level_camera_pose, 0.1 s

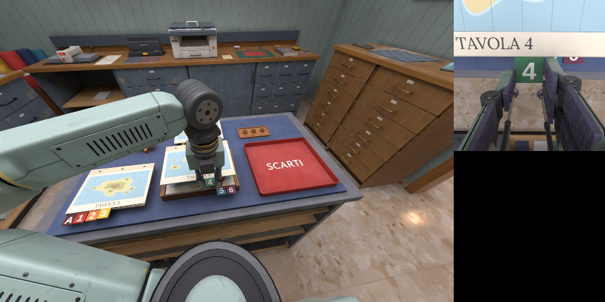R -50 377 249, 0 100 0, 99 0 17, 29. Base. Camera 1350, 0 71 71, 100 0 0
R488594312500600500599500517029 B500500500

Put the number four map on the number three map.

R486594312500600500599500517021
